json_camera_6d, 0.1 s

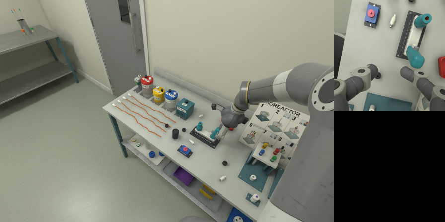R 268 101 829, -17 61 77, 45 -65 61, 38, tips 0 -32 176, 30 125 157, 0 29 178, -30 125 157. Base. Camera 878, 0 -70 -72
{"arm": {"position": [0.268, 0.101, 0.829], "rotation": [-0.875, -0.452, 0.170, 0.454, -0.649, 0.610], "gripper": 0.038, "thumb": [0.000, -0.032, 0.176], "index": [0.030, 0.125, 0.157], "middle": [0.000, 0.029, 0.178], "ring": [-0.030, 0.125, 0.157]}, "base": [0.000, 0.000, 0.000]}

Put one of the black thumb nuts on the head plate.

{"arm": {"position": [0.223, 0.087, 0.870], "rotation": [-0.971, -0.238, 0.027, 0.194, -0.713, 0.674], "gripper": 0.038, "thumb": [0.000, -0.032, 0.176], "index": [0.030, 0.125, 0.157], "middle": [0.000, 0.029, 0.178], "ring": [-0.030, 0.125, 0.156]}, "base": [0.000, 0.000, 0.000]}
